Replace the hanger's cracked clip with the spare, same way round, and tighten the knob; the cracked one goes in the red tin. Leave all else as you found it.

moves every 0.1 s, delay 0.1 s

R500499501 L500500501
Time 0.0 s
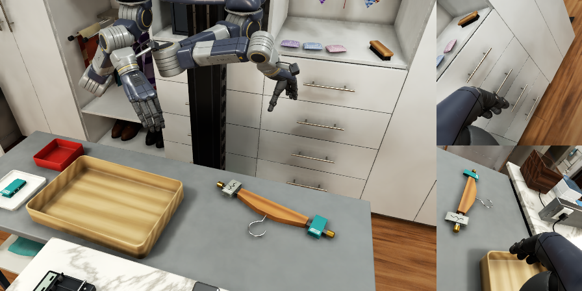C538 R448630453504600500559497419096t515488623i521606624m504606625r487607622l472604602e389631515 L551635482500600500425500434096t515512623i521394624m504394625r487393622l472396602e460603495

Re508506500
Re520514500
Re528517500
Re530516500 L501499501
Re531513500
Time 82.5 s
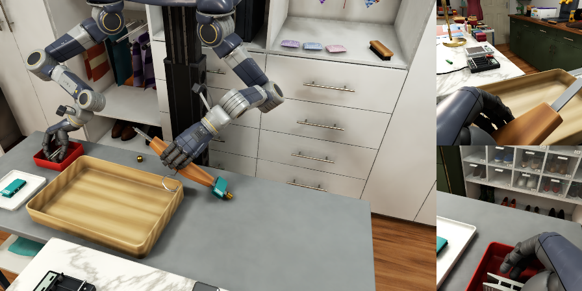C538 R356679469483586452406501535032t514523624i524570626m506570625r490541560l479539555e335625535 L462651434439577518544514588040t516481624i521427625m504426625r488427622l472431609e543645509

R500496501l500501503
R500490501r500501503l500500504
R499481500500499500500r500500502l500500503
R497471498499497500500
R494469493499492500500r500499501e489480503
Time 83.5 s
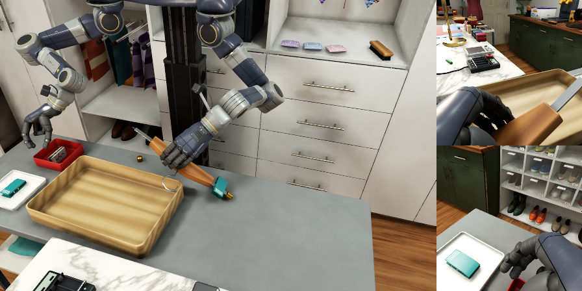C538 R350660460499585447400503506032t515523624i524570626m506570625r490540566l479539559e327612542 L462651434439577518544514588040t516481624i521427625m504426625r488427621l473431609e543645509

R494492492498491500500e495488509
Re498494504
R500499501
Lr501505499l500501500
hold
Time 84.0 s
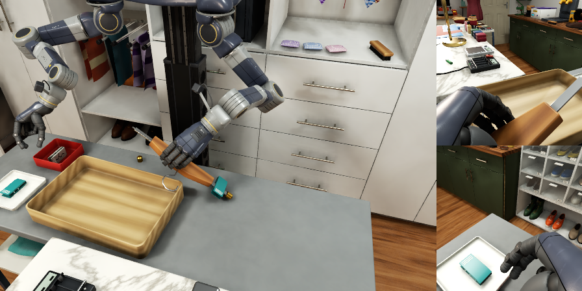C538 R348657457505584446400503496032t515523624i524570626m506570625r490540566l479539559e325608547 L462651434439577518544514588040t516481624i521427625m504426625r488427621l473431609e543645509

Rt500499500i500502500m500499500
Rt499492502i498511502m499492496
Rt499479502i496523501m499481479
Rt500471499i493529498m500475460
Rt501474497i495523496m501484459
Ri495513497m501495476
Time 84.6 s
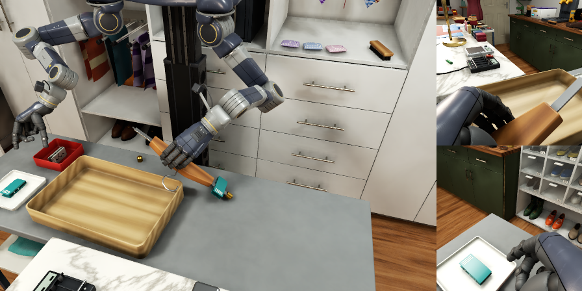C538 R348658457505584446400503496057t515499625i519598626m505546594r490540566l479539559e325608547 L462651434439577518544514588040t516481624i521427625m504426625r488427621l473431609e543645509

Rm501498491
Rm500499495
hold
Re502510502
Re507527506
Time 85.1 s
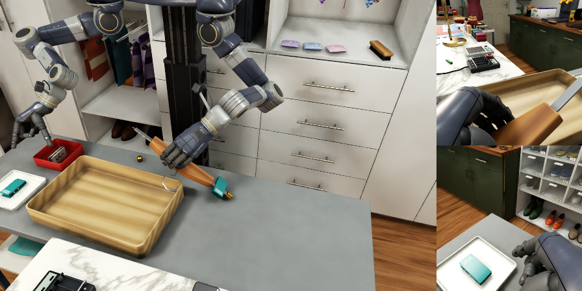C538 R348657457505584446400503496070t515488623i515604624m506543575r490540566l479539559e325608547 L462651434439577518544514588040t516481624i521427625m504426625r488427621l473431609e543645509

R500499500500500500500e512538507
Re515541508
Re518540507 Ll499501500
Re521538506
Re523536505
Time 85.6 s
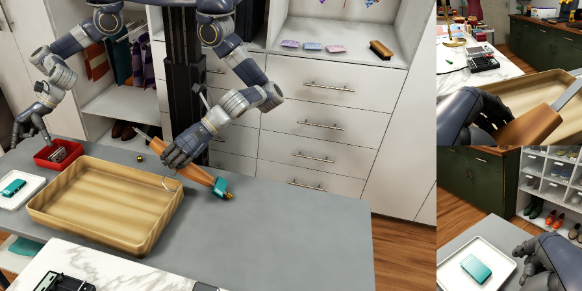C538 R348657457505584446400503496070t515488623i515604624m506543575r490540566l479539559e332627551 L462651434439577518544514588040t516481624i521427625m504426625r488427621l473431609e543645509

Re526534503
Re528532502
Re529530501
Re530527499
Re530524498
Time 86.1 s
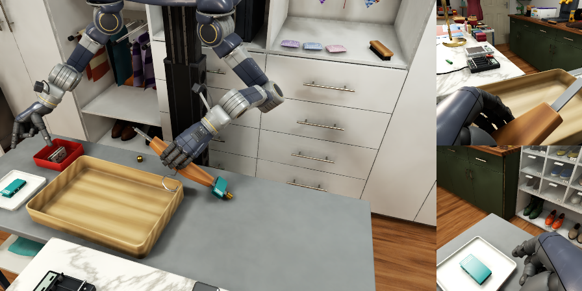C538 R348657457505584446400503496070t515488623i515604624m506543575r490540566l479539559e346645553 L462651434439577518544514588040t516481624i521427625m504426625r488427621l472431609e543645509

Re530521497
Re530519497
Re529516496
R499500500500498500500t500504501i500495501e523511498
R497502498499495500500
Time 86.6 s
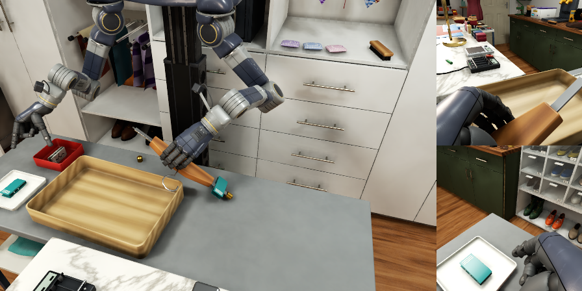C538 R348657457505584446400503496070t515488623i515604624m506543575r490540566l479539559e363657551 L462651434439577518544514588040t516481624i521427625m504426625r488427621l472431609e543645509

R494504495498490500500t500507501i500495500
R491505493498486499500t500510502i500496501m500500499r500500499
R489505491498484499500t500503500i500505498m500501500r500501500
R489505490498483499500t500507501i500499500m500500499
R490505490498483499500t500520501i500484501m500500497r500500498l500500498
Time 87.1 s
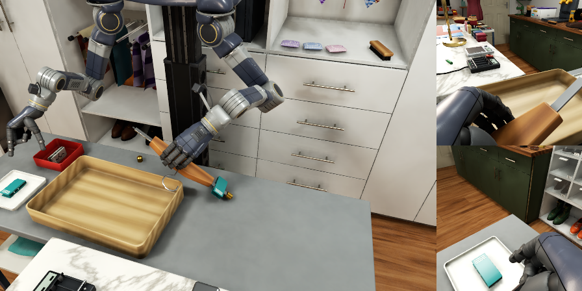C538 R344660452519583447404504472056t516498625i515594627m506544574r490540566l479539559e365658555 L462651434439577518544514588040t516481624i521427625m504426625r488427621l472431609e543645509

R490505491498483499500t500499500i500504499m500499500r500499500l500500501
R490505491498484499500t500507500i500499500m500500499r500500499l500500499
R490505490498484499500t500487498i500518497m500500502r500500501l500500501e482491502
R490505490498483500500t500498500i500508499e480489500
R490505491498483500500t500509500i500495500m500500498r500500498l500500498e481488498
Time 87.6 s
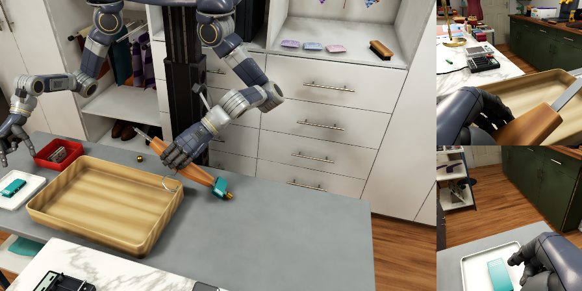C538 R340663447537581453418504443050t515503625i515592628m506543573r490540565l479539559e358655557 L462651434439577518544514588040t516481624i521427625m504426625r488427621l472431609e543645509

R490505490498483499500t501522500i501479502r500500497l501500497
R490505490498483499500t500518499i500483501m500500497
R491505490497484499500t499484498i499513497m500500503r500500502l500500502
R491505489497484499500t499477499m500500502r500500502l500500502
R491505489498483499500m500500503r500500502
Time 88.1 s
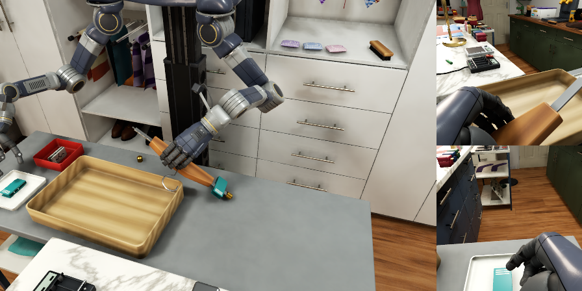C538 R334667441551578465441503420040t515510625i515586628m506543573r490540564l479539558e349647553 L462651434439577518544514588040t516481624i521427625m504426625r488427621l472431609e543645509

R491505490498483499500i500506499r500500501l500500501
R492504491498485500500
R494503492498488500500
R496502495499491500500
R499500499499496500500
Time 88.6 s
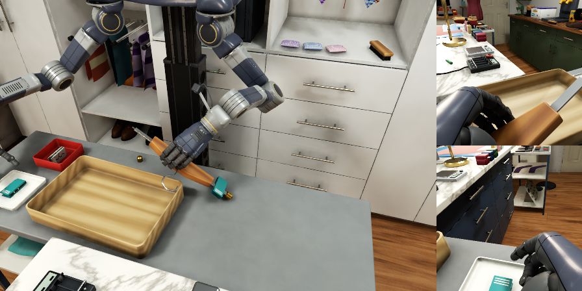C538 R330669436561576478465501406059t515496624i515598626m506543574r490540566l479539559e343639542 L462651434439577518544514588040t516481624i521427625m504426625r488427621l472431609e543645509

Ll501501500
hold
hold
R502503500
R504508499
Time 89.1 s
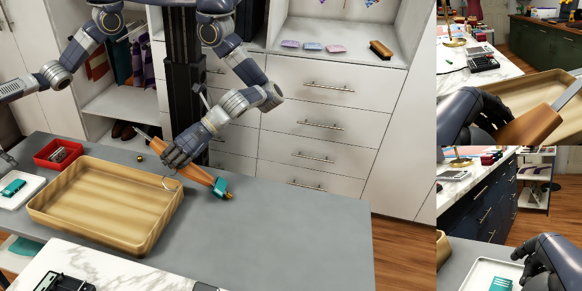C538 R330669435561576478467500406059t515496624i515598626m506543574r490540566l479539559e342637540 L462651434439577518544514588040t516481624i521427625m504426625r488427622l473430609e543645509

R508514499
R511519498
R509520498e505503497
R505518500e503502497
R502514501
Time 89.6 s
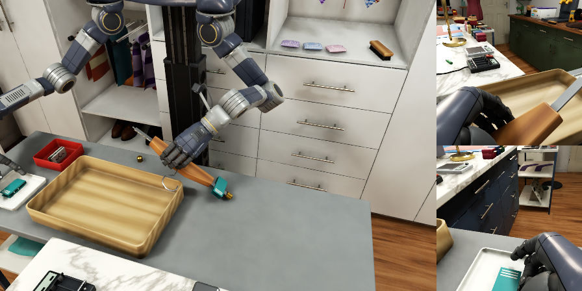C538 R334679434561576479467500406059t515496624i515598626m506543574r490540566l479539559e345640539 L462651434439577518544514588040t516481624i521427625m504426625r488427622l473430609e543645509

R501510501
R500505501
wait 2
Rl500500501
Rt500504500i500497500
Rt500512500i500489500
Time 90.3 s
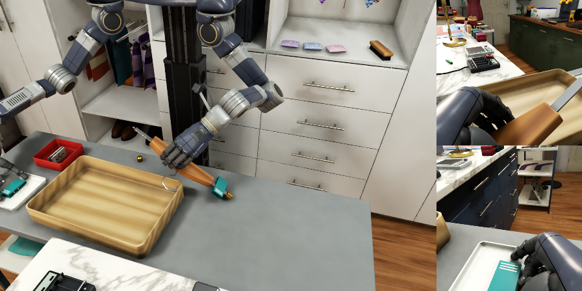C538 R334682434561577478467500406059t515496624i515597626m506543574r491540566l479539559e346641539 L462651434439577518544514588040t516481624i521427625m504426625r488427622l473430609e543645509

Ri500489500
Rt499511500i500490500
hold
Rt500521499i501480499m500500497r500501498l500500498
Rt501536494i503466494r500500497
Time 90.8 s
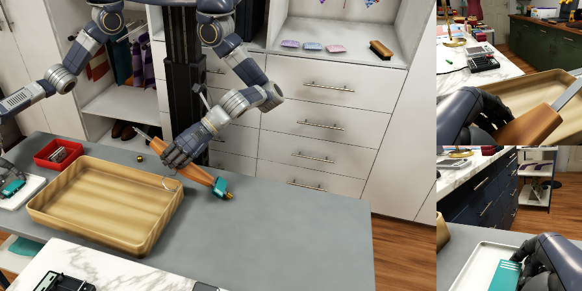C538 R334682434561577478467500406044t516506625i515587626m506543574r490540566l479539560e346641539 L462651434439577518544514588040t516481624i521427625m504426625r488427622l473430609e543645509

Rt502541492i504462492m500500497l501500497
R501500502t502543489i504461490m500500497r500500497
R501495502m500500497r500500497l501501497
R501488501m500500497
R502476501t503539491i503465492m500500497r499500497l500500498
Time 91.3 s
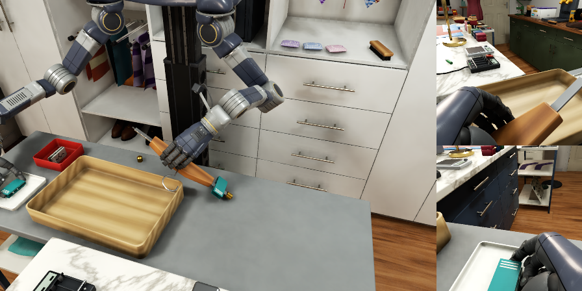C538 R334682434561576479467500406040t516509625i516583625m506543569r491540561l479539556e346641539 L462651434439577518544514588040t516481624i521427625m504426625r488427622l473430609e543645509

R505467502500499501500t503534494i502471495m500500497l500500498
R515464504501499503500t503527496i501478497m500500497r500501497l500500498
R527465506501499505500t502521498i500484499m500500497l500501498e494499512
R536468508501499506500t502517499i501488500r500501498
R541471509501499507500t501515499i501489500m500501498r499501499l500501499
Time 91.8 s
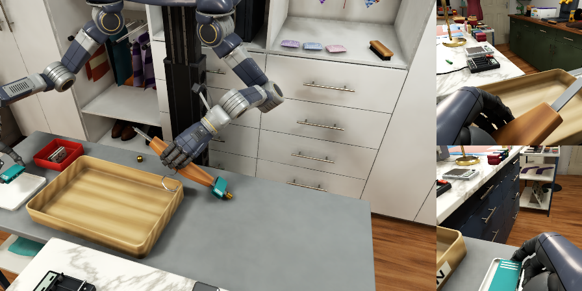C538 R340666435558579480468499405040t516508625i515584625m506543565r491541558l479540553e343640543 L462651434439577518544514588040t516481624i521427625m504426625r488427622l473430609e543645509

R543472509501499507500t502519498i502485499r499501499l500501499 Lt503461486l499502500
R544472509502499507500t502529496i502475497r500502499
R544472509502499507500t503539491i503464492m500501500
R544472509501498507500t503539491e495490490 Ll500501500
R544473510501498507500t503540491e494487486
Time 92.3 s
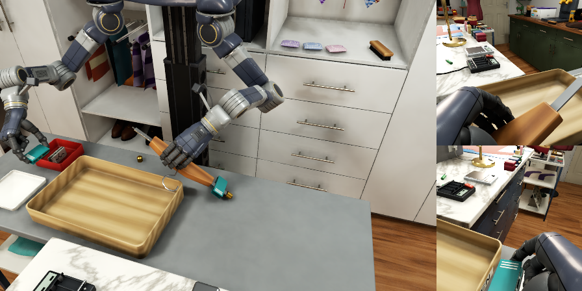C538 R361652439547586483469498405041t516508624i515584625m506544563r490542556l478541551e343640545 L462651434439577518544514588040t516481624i521427625m504426625r488427621l472431609e543645509

R543472510501499508500t502536493i504468494e495485479
R543472509502499508500t502532495i504472496e496482473
R544473509502499507500t501527496i503477497e499478468
R544473509502499507500t501523497i502481498e501476465
R544473509501498507500t501520498i502484499e506473461
